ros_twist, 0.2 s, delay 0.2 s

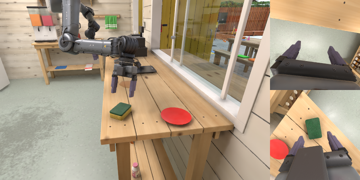R 84 -682 999, -27 -16 -95, -53 85 0, 82. L 210 104 976, 8 -18 -98, -40 -91 14, 94. Base. Camera -187 -1263 1312, 45 78 -43, 86 -51 -1

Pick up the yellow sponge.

right_twist: {linear: {x: -0.028, y: -0.030, z: -0.095}, angular: {x: 0.00, y: 0.00, z: 0.00}}
right_gripper: {position: 0.082}
left_twist: {linear: {x: 0.000, y: 0.000, z: 0.000}, angular: {x: 0.00, y: 0.00, z: 0.00}}
left_gripper: {position: 0.094}
cmd_vel: {linear: {x: 0.000, y: 0.000}, angular: {z: 0.00}}
